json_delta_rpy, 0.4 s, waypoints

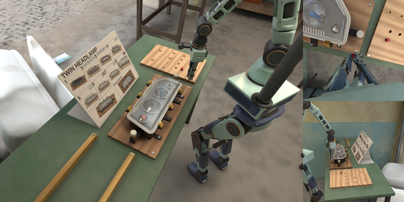R 262 247 105, 1 -2 -100, 89 -45 1, 14. Base. Camera -310 866 765, 56 -37 -74, -49 -87 6

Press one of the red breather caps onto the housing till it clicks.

{"arm": {"position": {"x": -72.8, "y": 101.8, "z": 13.4}, "rotation": {"roll": 0.6, "pitch": 0.4, "yaw": -0.5}, "grip": 0.00}}
